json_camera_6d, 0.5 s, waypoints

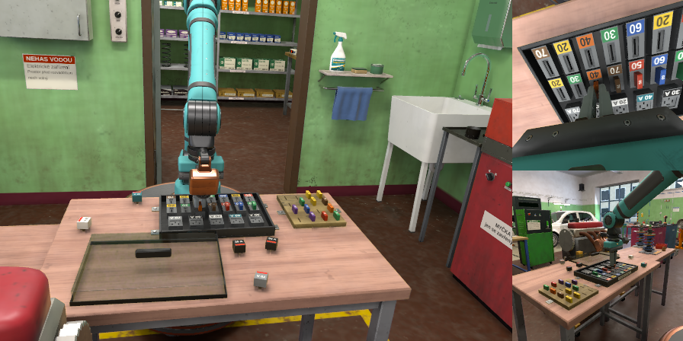R -146 82 1117, -7 93 36, 98 -1 22, 7. Camera 532, 7 -93 -36
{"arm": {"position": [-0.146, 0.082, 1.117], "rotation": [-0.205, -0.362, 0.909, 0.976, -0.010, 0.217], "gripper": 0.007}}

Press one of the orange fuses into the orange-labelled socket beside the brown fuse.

{"arm": {"position": [-0.146, 0.086, 1.119], "rotation": [-0.205, -0.366, 0.908, 0.976, -0.011, 0.216], "gripper": 0.000}}
